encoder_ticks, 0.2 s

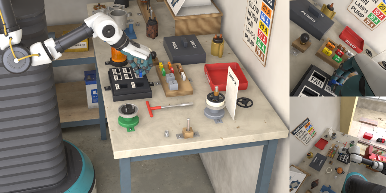R joints 0 20 113 14 -71 12, 452 -314 53, 5 2 -100, 100 -7 5, 2, tips 15 39 123, 24 55 125, 6 56 125, -10 43 56, -22 42 51. Torso joints 425. Base. Camera 144 -1679 895, 19 80 -56, 97 -24 -1
2044,2273,3329,2212,1239,2186,2,15,39,123,24,55,125,6,56,125,-10,43,56,-22,42,51,425,0,0,2048

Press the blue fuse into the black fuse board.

2045,2274,3336,2212,1232,2189,0,24,88,87,17,27,109,4,31,108,-11,42,56,-22,42,51,425,0,0,2048
